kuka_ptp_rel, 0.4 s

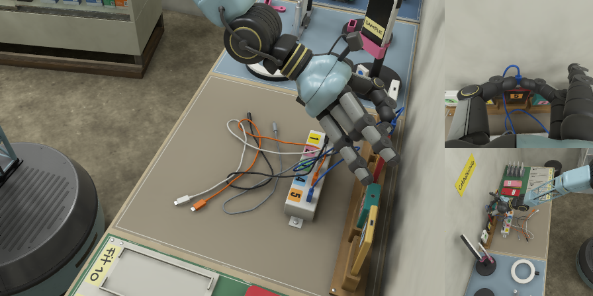R joints -12 58 -16 79 8 -21 97, 1104 8 191, 91 -9 -40, -9 -100 3, 5, tips 0 -16 159, 30 103 173, 0 12 161, -30 107 171. Torso joints 522. Camera 1022 -598 721, -23 64 -73, 94 33 -1

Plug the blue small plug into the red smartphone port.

PTP_REL {A1 1.01, A2 0.39, A3 1.11, A4 0.57, A5 -2.68, A6 -1.74, A7 2.08}
GRIP(0.0)
SET_index({index_x 0.0, index_y -3.2, index_z 1.9})
SET_ring({ring_x 0.0, ring_y 0.6, ring_z -0.9})
SET_torso({t1 -0.9})
